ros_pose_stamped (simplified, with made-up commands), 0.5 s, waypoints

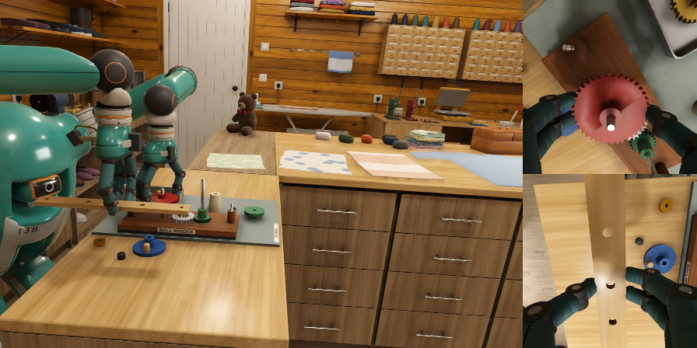R 528 -148 1035, -1 0 -100, -34 94 0, 25, tips 0 -20 145, 12 21 146, -12 22 146. L 469 70 967, 0 0 -100, 27 96 0, 70, tips 0 46 145, 12 -41 146, -12 -42 146. Base. Camera 998 -664 1298, -33 90 -28, 93 36 6
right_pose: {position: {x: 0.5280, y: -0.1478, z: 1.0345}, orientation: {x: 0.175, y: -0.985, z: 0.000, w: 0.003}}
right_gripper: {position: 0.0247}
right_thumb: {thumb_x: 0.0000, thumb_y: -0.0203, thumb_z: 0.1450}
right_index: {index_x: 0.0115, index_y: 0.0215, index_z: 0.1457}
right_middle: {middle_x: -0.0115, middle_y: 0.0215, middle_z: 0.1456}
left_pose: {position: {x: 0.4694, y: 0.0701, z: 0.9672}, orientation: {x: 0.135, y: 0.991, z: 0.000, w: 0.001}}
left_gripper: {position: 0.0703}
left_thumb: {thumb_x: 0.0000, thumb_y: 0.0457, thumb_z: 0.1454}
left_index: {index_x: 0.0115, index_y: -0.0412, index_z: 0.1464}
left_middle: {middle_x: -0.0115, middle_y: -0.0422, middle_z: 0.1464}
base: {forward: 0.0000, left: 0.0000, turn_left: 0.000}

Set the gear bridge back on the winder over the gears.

right_pose: {position: {x: 0.5279, y: -0.1479, z: 1.0348}, orientation: {x: 0.175, y: -0.985, z: 0.000, w: 0.003}}
right_gripper: {position: 0.0097}
right_thumb: {thumb_x: 0.0000, thumb_y: 0.0206, thumb_z: 0.1191}
right_index: {index_x: 0.0115, index_y: -0.0159, index_z: 0.1252}
right_middle: {middle_x: -0.0115, middle_y: -0.0158, middle_z: 0.1251}
left_pose: {position: {x: 0.4687, y: 0.0700, z: 0.9330}, orientation: {x: 0.135, y: 0.991, z: 0.000, w: 0.001}}
left_gripper: {position: 0.0553}
left_thumb: {thumb_x: 0.0000, thumb_y: 0.0311, thumb_z: 0.1445}
left_index: {index_x: 0.0115, index_y: -0.0295, index_z: 0.1454}
left_middle: {middle_x: -0.0115, middle_y: -0.0305, middle_z: 0.1455}
base: {forward: 0.0001, left: -0.0002, turn_left: 0.000}
